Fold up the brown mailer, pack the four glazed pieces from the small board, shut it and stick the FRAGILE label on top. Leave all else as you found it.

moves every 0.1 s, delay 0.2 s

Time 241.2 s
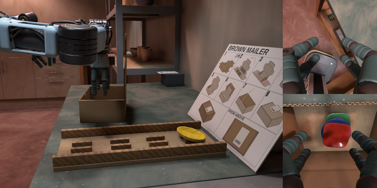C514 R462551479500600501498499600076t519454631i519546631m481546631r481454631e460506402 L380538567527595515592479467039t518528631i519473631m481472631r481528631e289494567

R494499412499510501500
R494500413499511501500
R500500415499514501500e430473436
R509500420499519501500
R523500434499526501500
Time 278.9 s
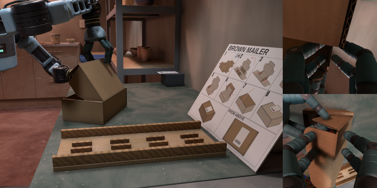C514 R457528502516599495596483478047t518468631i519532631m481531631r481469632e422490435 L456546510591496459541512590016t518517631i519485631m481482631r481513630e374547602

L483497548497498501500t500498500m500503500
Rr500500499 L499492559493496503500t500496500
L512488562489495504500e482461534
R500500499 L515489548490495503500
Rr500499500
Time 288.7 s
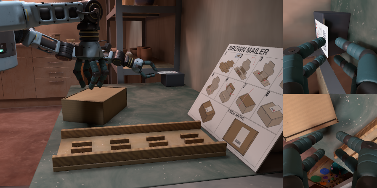C514 R459540447500600500581500441017t519483630i519516630m481517630r481484630e403493395 L518557615591538516463593493012t519515630i519487629m481487629r481513629e390526608

L515500502m500497501
L510499502
Rr500499500
hold
hold
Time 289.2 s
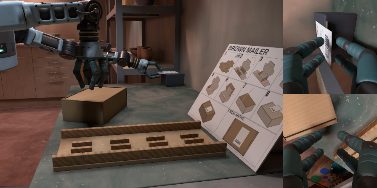C514 R459540446500600500581500441025t519479631i519521631m481521631r481480631e403493395 L524557616591538517463593493020t519518631i519483631m481482631r481518631e398524601

hold
hold
hold
hold
L498498500
L497498500
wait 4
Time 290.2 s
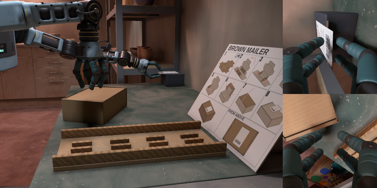C514 R459540446500600500581500441025t519479631i519521631m481521631r481479631e403493395 L524557616591538517463593493020t519518631i519482631m481482631r481518631e398523601

Lt500495500i500504500m500504500r500495500
R499499500
Lt500495500i500504500m500504500
Lt500495500i500504500m500504500r500495500
Lt500495500i500504500m500504500r500495500
Lt500495500i500504500m500504500r500495500
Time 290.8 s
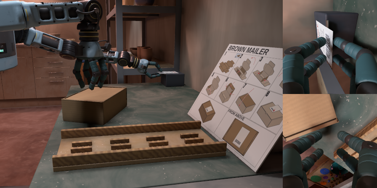C514 R459540447500600500581500441025t519479631i519521631m481521631r481479631e403493395 L524557616591538517463593493011t519513631i519486631m481486631r481513631e398523601

Lt500495500i500504500m500504500r500495500
Lt500495500i500504500m500504500r500495500
Li500504500m500504500r500496500
L499499499t500499500i500501500m500501500r500499500
L499499499t500495497i500507496m500507496r500493496
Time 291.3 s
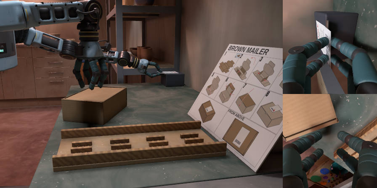C514 R459540447500600500581500441025t519479631i519521631m481521631r481479631e403493395 L524557616591538517463593493000t519506631i519491631m481491631r481507631e398523601

Lt500490495i500514493m500514493r500486493
Lt500487493i500519490m500519490r500482490
R499499500
L498499499t500489494
hold
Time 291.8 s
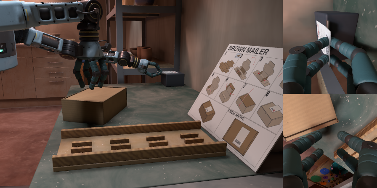C514 R459540447500600500581500441025t519479631i519521631m481521631r481479631e403493395 L524557616591537517463593493000t518504631i519492630m481492630r481504630e398523601

L497496499500500501500
L495491499499500503500
L492484498499501506500
R498498499 L488476497498500507500
L483468496499501508500
L481464496499500508500
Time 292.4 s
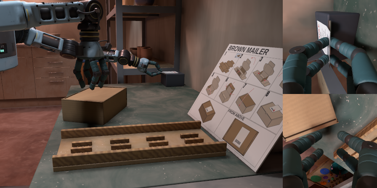C514 R460540447500600499581500441025t519479631i519521631m481521631r481479631e403493395 L524555616590540516461592493000t518504630i519493630m481493630r481504630e398522602

L476462495499501507500
L468459493499500506500e476481528
L461460483499501504500
L457468468499503502500
L458478452500505501500
